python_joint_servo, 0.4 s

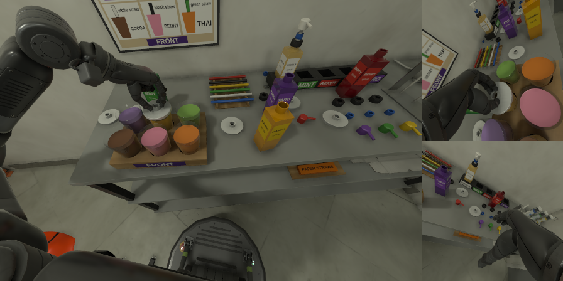R joints 40 102 12 110 103 -89 22, 383 -431 281, 0 0 -100, 100 0 0, 96, tips 15 -12 123, 21 106 124, 4 106 125, -13 107 122, -28 104 102. L joints 84 68 -47 120 91 -80 10, 457 247 139, 0 0 -100, -77 64 0, 16, tips 15 -33 124, 24 -64 126, 6 -63 125, -10 -43 55, -22 -42 51. Torso joints 161. Base. Head 10 45. Camera 168 14 426, 54 12 -83, 17 -98 -3
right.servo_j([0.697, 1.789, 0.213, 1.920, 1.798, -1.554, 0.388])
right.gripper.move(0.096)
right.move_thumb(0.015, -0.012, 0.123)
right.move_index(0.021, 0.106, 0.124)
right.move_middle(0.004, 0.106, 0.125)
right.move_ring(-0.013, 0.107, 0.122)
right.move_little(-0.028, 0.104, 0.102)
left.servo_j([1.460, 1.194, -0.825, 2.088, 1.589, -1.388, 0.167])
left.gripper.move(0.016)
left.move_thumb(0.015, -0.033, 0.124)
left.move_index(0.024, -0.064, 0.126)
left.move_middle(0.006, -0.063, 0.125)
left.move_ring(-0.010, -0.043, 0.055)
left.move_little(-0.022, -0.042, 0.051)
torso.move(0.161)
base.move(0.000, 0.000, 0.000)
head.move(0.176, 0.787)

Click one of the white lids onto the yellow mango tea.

right.servo_j([0.698, 1.787, 0.212, 1.921, 1.796, -1.554, 0.388])
left.servo_j([1.449, 1.198, -0.828, 2.089, 1.584, -1.376, 0.161])
left.gripper.move(0.001)
left.move_thumb(0.017, -0.048, 0.119)
left.move_index(0.022, -0.055, 0.123)
left.move_middle(0.006, -0.056, 0.122)
left.move_ring(-0.010, -0.043, 0.056)
left.move_little(-0.021, -0.042, 0.051)
head.move(0.175, 0.786)
